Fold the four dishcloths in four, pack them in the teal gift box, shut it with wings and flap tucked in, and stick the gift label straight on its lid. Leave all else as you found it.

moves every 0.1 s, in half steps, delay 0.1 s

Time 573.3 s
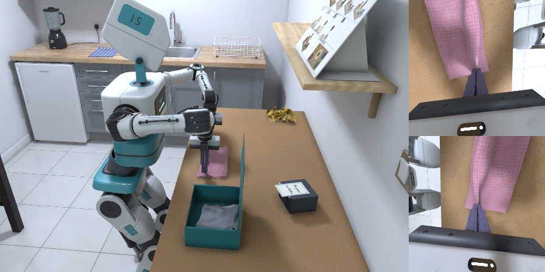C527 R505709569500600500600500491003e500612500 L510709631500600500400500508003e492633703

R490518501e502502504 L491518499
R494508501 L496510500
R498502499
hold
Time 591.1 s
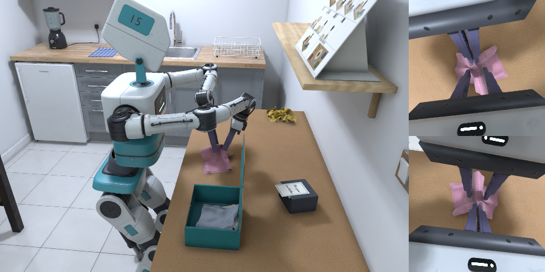C527 R529696599466594504512500599005e506627538 L519697600524597497488500401041e511625676

hold
L500500500500500500493
hold
L500498500
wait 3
L500500500500500500494
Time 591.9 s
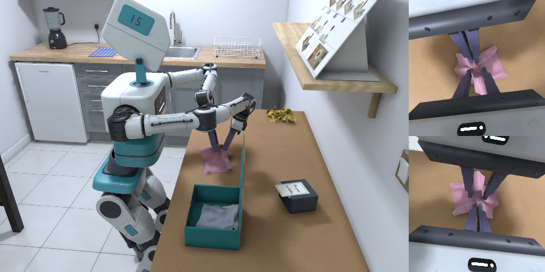C527 R529696599466594504512500599005e506627538 L519696600524597497488500401034e511625676

hold
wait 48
L500500500500500500493
hold
hold
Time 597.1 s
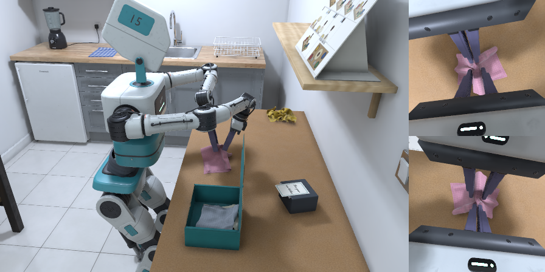C527 R529696599466594504512500599005e506627538 L519696600524597497488500401028e511625676

L502500501500500500504
hold
hold
L500500500500498500493
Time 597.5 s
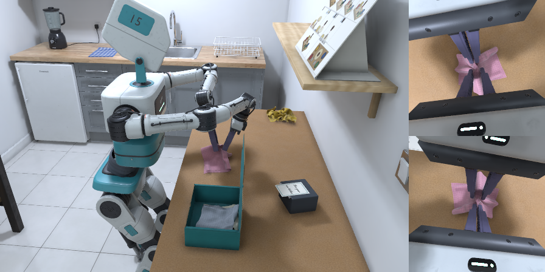C527 R529696599466594504512500599005e506627538 L520696600524597497488500401022e511625676

hold
hold
L499500502500500500504
L499500502500502500506
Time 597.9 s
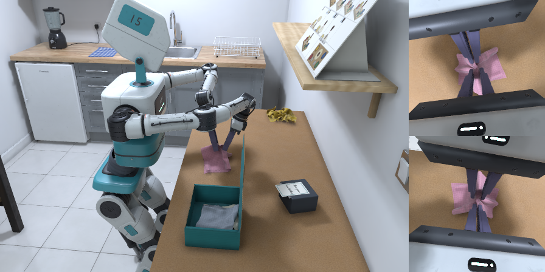C527 R529696599466594504512500599005e506627538 L520696600524597497489500401015e511625676

L500500500
hold
L500500500500498500495
hold
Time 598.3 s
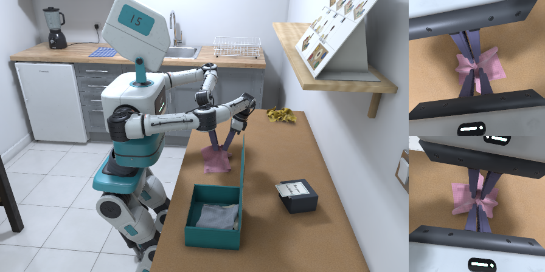C527 R529696599466594504512500599005e506627538 L519696600524597497488500401011e510625677

L500500500500500500497
hold
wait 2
L497502501
L496502500
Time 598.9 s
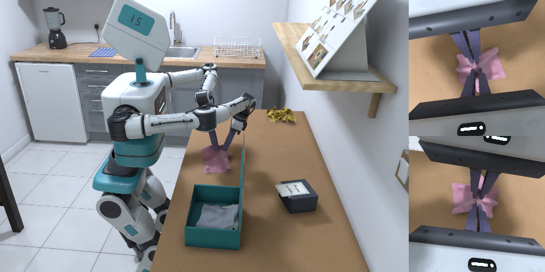C527 R529696599466594504512500599005e506627538 L519696600524597497488500401010e511625677

L493504500502500501500
L490506501
L487506502
L486506501499500502500
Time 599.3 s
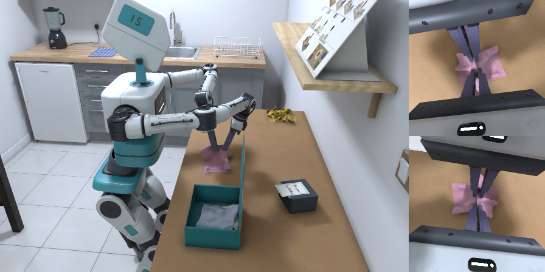C527 R529696599466594504512500599005e506627538 L518697600524597497488500401010e511625676

L486508501
L484508500501500503500
L483508501
L481508500501500503500
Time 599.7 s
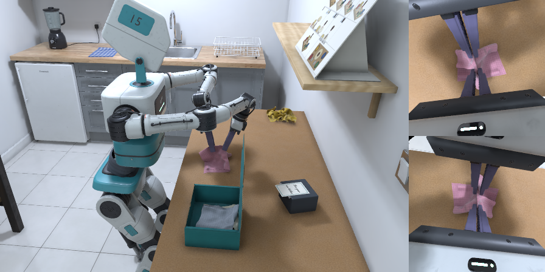C527 R529696599466594504512500599005e506627538 L515699600523597497488500401009e511626676

R503500499500500500490 L481508500
L484508500499500502503
L488506500
hold
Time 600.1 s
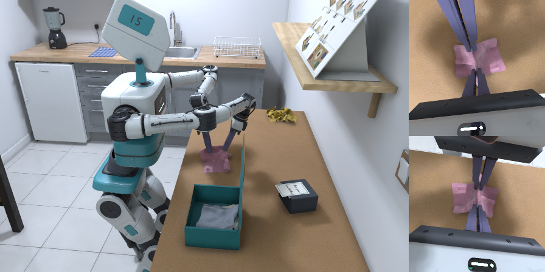C527 R529696599466594504512500599004e506627538 L511700600521598497488500401006e511627675

L500500500
L500500500
L500500500500500500511
L498500499
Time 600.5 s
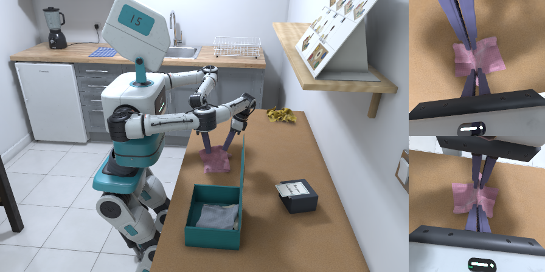C527 R529696599466594504512500599004e506627538 L511701600521598497488500401018e511627676

L497502501500500500510
L496504500
L496504500500500500511
L493504500
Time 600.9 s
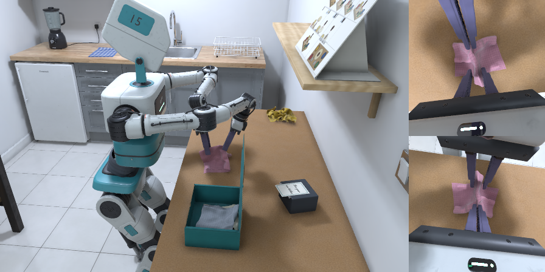C527 R529696599466594504512500599004e506627538 L510701600521598497488500401039e511628675

R500502500 L493504500500500500510
R500506500 L493506500
R500508500499500497500 L493506500500500500503
R503508499 L493506500
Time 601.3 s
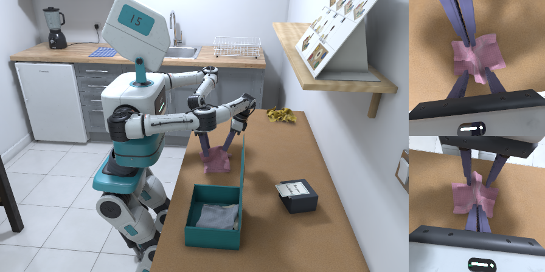C527 R529696599466594504512500599004e506628538 L508702600521598497488500401053e511628675

R503510499499500497500 L493508500501500503504
R500512500499500497500 L491510499501500506500
R500512500500500496500 L491510499501500506503
R500512500500500496500 L490510501501500506500
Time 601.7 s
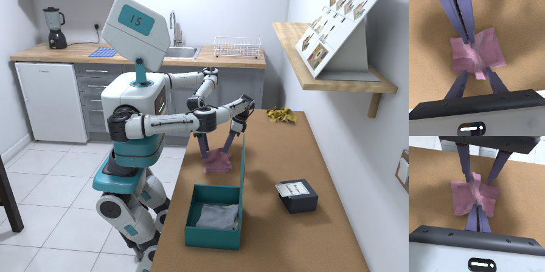C527 R529699599468595503512501599004e506628537 L507704600519598498488500401060e512629674

R500512500 L488510500501500506503
R502512501499500497500 L488510500500500507500
R502510501 L490510501500500507504
R500508500499502497500 L493508500501500506500
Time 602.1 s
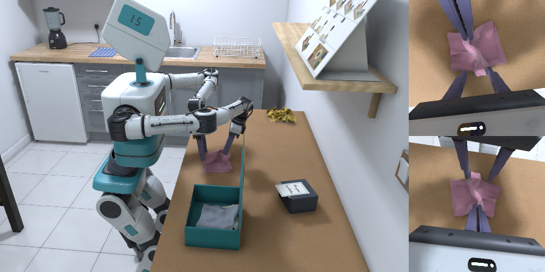C527 R530701599471596503512500599004e506629536 L504706600514599498488500401067e512631674

R501508498 L493508500501500506503
R501506498501500498500 L494506499
R500504500 L497504501501500503500
R500502500
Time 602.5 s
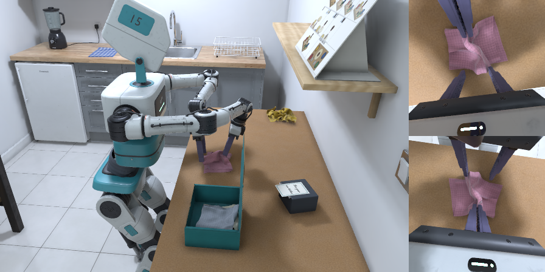C527 R530703599472596503512500599004e506630535 L503708600511599499488500401070e512632674

hold
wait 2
R500498500 L499498497500500500507
R500494500 L499496494500500500514
R499490502499500502500 L497494493
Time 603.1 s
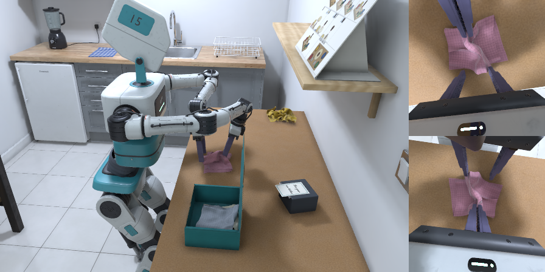C527 R530703599472596503512500599004e506630535 L503708600510599499488500401070e512632674

R499488502501500503500 L497494493500500500522
R499488502501500503500 L499494494
R500486500501500503500 L499494497
R500486500500500504500 L498492499
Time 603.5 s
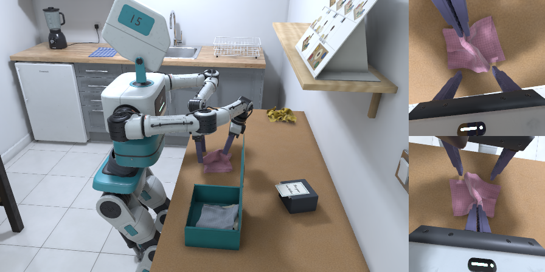C527 R530701599471596504512500599004e506629536 L502707599510599499488500401092e513632672

R499484502500500504500 L497492501
R497484501500500504500 L500492500
R497484501501500506500 L500492500498500499500
R497482501501500506500 L499492502
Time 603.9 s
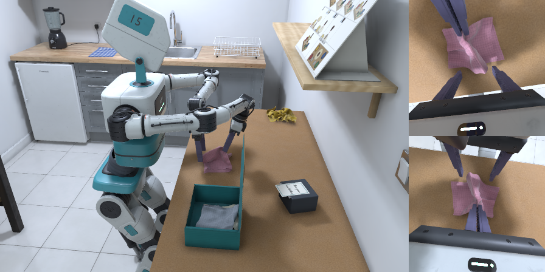C527 R529697599468595504512500599004e506628537 L502705599510599499488500401092e513631672

R500482500500500504500 L499492502499500497500
R500484500500500504500 L499492502
R500484500 L499492502
R499484502501500503500 L501492503501500498500
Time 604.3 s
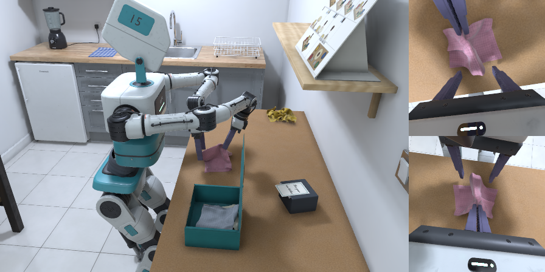C527 R529693599464593504512500599004e506628539 L502703599512599498488500401092e512630673

R499484502501500506500 L501492503
R500486500 L499492502
R500488500501500503500e499486506 L499494502
R498488499501500503500e500488504 L499494502499500497500
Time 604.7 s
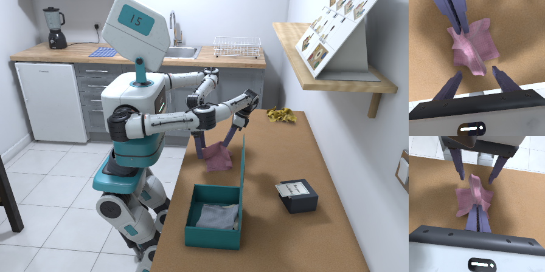C527 R529690600461592505512500599004e505627540 L502701599513599499488500401092e512629673

R497490501501500503500 L499494502
R500494500
R500496500499500502500 L502498501
hold
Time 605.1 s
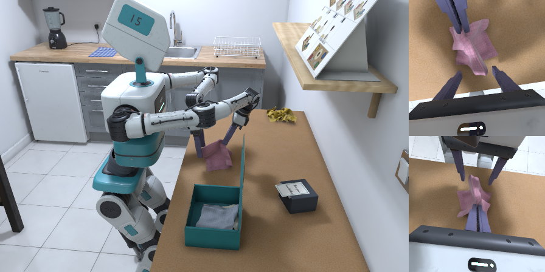C527 R529688600460592505512500599004e505625541 L502700600514599499488500401092e512628673

R500498500
hold
hold
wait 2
L503500499506500499496
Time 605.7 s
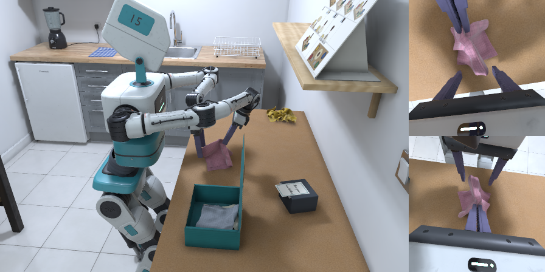C527 R529687600460591505512500599004e505625541 L502700600514599499488500401092e512628673

L508502498512498496492
L512502496516496493500
L514502497517494492488
L513502498519494493500
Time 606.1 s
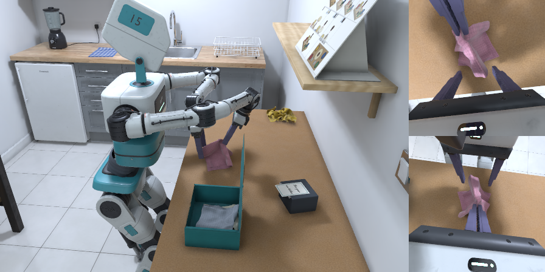C527 R529688600459591504512500599004e505625541 L503700599516598506490508401092e514627667

L514502497519494493484
L509502496513496494500
L506502499508498495491
L504502500504500498500
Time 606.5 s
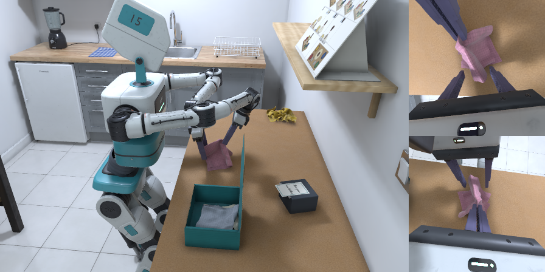C527 R529688599459591504512500599004e505625541 L506701599521596519495521402076e516625656

L503500499500500500491
hold
L497500501498500499491
hold
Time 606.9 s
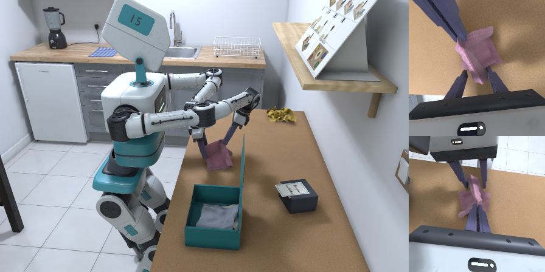C527 R529688600460591505512500599004e505625541 L507701599522595521495522403058e516625655

L500500500497500501491
hold
L502498501497500501491
L500498500497500501500
